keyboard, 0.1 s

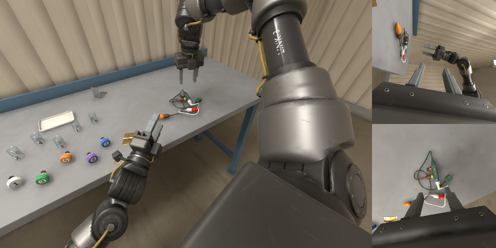R 8 351 683, -5 99 14, 95 0 30, 52. L -92 360 409, 27 -22 94, -6 -97 -21, 45. Camera 486, 0 67 75, 100 0 0

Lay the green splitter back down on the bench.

-
